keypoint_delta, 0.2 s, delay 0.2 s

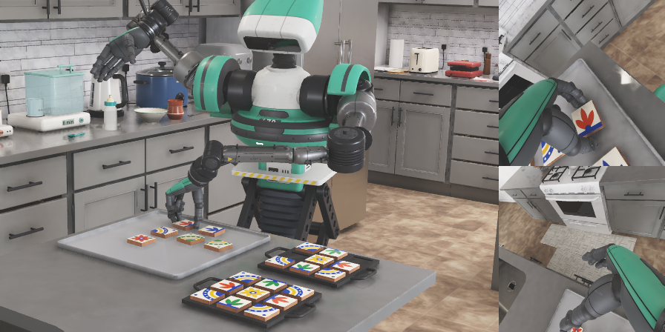R -344 212 2123, -10 59 -80, -89 31 34, 96, tips 15 -12 123, 21 106 124, 4 106 125, -13 107 122, -28 104 102. L -149 609 2078, 0 100 0, 75 1 -66, 57, tips 15 -11 124, 24 -83 125, 6 -83 126, -9 -40 66, -21 -39 59. Base. Camera 632, 1 21 98, 100 -3 0

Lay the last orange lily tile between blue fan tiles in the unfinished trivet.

R500500500 L500501500496500503503500497t500497500i500503500m500503500r500501500l501500500 B500500500
